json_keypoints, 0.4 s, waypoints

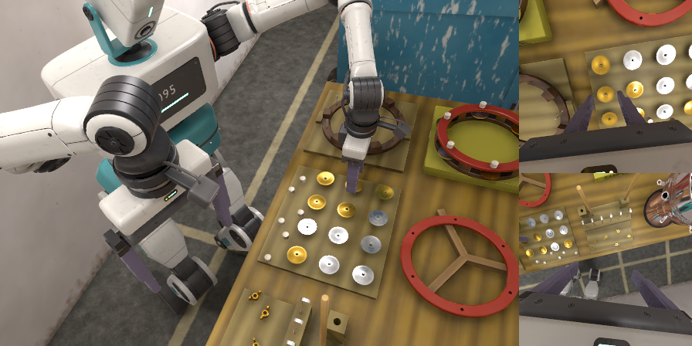R 470 -200 318, 0 0 -100, 0 -100 0, 128. L 465 250 46, 0 0 -100, 37 -93 0, 56. Base. Camera 782 -298 820, -50 41 -76, 72 69 -11
{"right": {"points": [470.1, -200.1, 438.1, 470.2, -126.0, 318.1, 470.0, -274.0, 318.0]}, "left": {"points": [465.1, 249.9, 165.8, 478.8, 214.4, 45.8, 451.1, 285.1, 45.7]}, "base": [0.0, 0.0, 0.000]}

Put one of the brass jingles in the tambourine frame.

{"left": {"points": [466.1, 250.1, 144.8, 479.8, 214.6, 24.8, 452.1, 285.3, 24.7]}}
